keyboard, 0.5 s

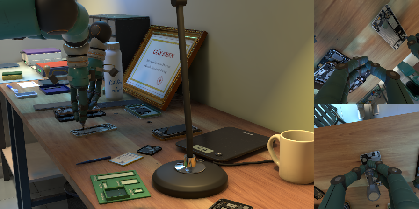R -224 334 1196, 0 100 0, -37 0 93, 3, tips 0 -9 145, 12 9 146, -12 13 145. L -232 335 1342, -20 95 -23, -33 -29 -90, 0, tips 0 6 145, 12 -4 146, -12 -3 146. Base. Camera 391, -1 25 97, 100 2 0

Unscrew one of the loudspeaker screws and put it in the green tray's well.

R> d2 s1 q34 x3
